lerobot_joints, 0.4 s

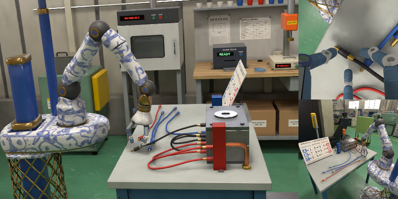R joints 25 31 5 117 -9 44 -11, 389 -142 886, -21 0 -98, 98 -3 -21, 48, tips 0 -32 147, 28 16 147, -28 16 146. Torso joints 557. Base. Camera 523 -1819 1525, -4 97 -26, 100 3 -6
{"j1.pos": 25.0, "j2.pos": 31.0, "j3.pos": 5.2, "j4.pos": 117.0, "j5.pos": -9.4, "j6.pos": 43.7, "j7.pos": -10.9, "grip.pos": 34, "thumb_x.pos": 0.0, "thumb_y.pos": -32.4, "thumb_z.pos": 146.7, "index_x.pos": 27.9, "index_y.pos": 16.2, "index_z.pos": 146.7, "middle_x.pos": -27.6, "middle_y.pos": 16.0, "middle_z.pos": 146.3, "t1.pos": 557.0, "forward.pos": 0.0, "left.pos": 0.0, "turn_left.pos": 0.0}

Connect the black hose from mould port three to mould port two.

{"j1.pos": 25.3, "j2.pos": 33.4, "j3.pos": 5.8, "j4.pos": 117.2, "j5.pos": -12.9, "j6.pos": 41.4, "j7.pos": -16.2, "grip.pos": 34, "thumb_x.pos": 0.0, "thumb_y.pos": -32.4, "thumb_z.pos": 146.7, "index_x.pos": 28.1, "index_y.pos": 16.5, "index_z.pos": 146.8, "middle_x.pos": -27.4, "middle_y.pos": 16.0, "middle_z.pos": 146.3, "t1.pos": 557.0, "forward.pos": 0.0, "left.pos": 0.0, "turn_left.pos": 0.0}
